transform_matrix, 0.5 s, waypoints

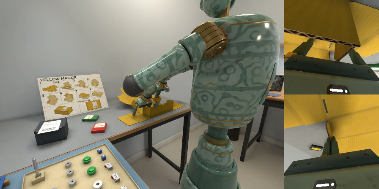R 496 -128 73, 44 -9 -89, 19 98 -1, 2. L 464 117 18, 44 -9 -90, 20 98 0, 110. Base. Camera -108 780 374, 62 -74 -25, -77 -64 -1
right matrix: -0.879 0.194 0.436 0.496 0.170 0.981 -0.093 -0.128 -0.446 -0.008 -0.895 0.073; gripper: 0.002
left matrix: -0.878 0.200 0.435 0.464 0.179 0.980 -0.089 0.117 -0.444 -0.001 -0.896 0.018; gripper: 0.110
base: 0.000 0.000 0.000

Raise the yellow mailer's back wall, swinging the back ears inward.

right matrix: -0.770 0.185 0.610 0.452 0.141 0.983 -0.121 -0.119 -0.622 -0.007 -0.783 0.073; gripper: 0.004
left matrix: -0.878 0.191 0.438 0.462 0.171 0.982 -0.085 0.118 -0.446 0.000 -0.895 0.007
